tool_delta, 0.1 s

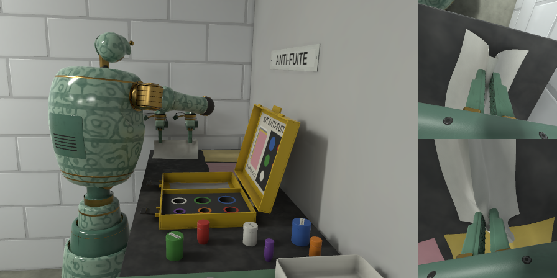R -97 417 1777, 1 100 0, -14 0 99, 8. L -265 417 1758, 0 100 0, -13 0 99, 8. Base. Camera 1328, 1 22 97, 100 -2 0

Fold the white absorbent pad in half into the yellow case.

R502499469501500498497 L502495469500500497497 B500500500
